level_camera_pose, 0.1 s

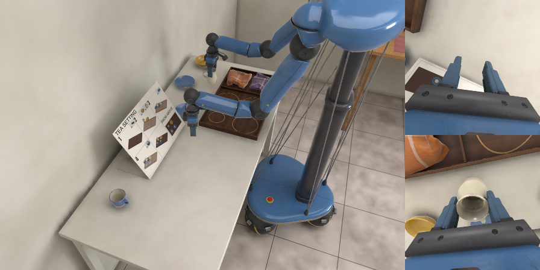R 38 1190 1700, 0 100 0, -37 0 -93, 56. L -68 1194 1200, 0 100 0, -2 0 -100, 44. Base. Camera 1306, -1 72 70, 100 2 0
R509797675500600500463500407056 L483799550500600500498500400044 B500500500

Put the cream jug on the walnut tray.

R510797669500600500448500414046
